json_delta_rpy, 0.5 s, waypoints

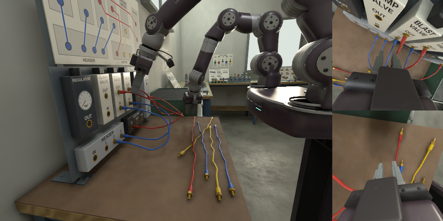R 404 -279 78, 18 -39 -90, -93 -36 -3, 25. L 577 83 262, 45 -5 -89, 26 -95 18, 25. Base. Camera 334 647 330, 22 -94 -25, -98 -21 -4

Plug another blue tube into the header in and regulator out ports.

{"right": {"position": {"x": -17.7, "y": 2.3, "z": -8.6}, "rotation": {"roll": -0.9, "pitch": 1.0, "yaw": -5.7}}, "left": {"position": {"x": -109.7, "y": 45.0, "z": -58.8}, "rotation": {"roll": 4.2, "pitch": 2.8, "yaw": 32.2}}, "base": {"forward": -0.1, "left": 0.0, "turn_left": 0.0}}
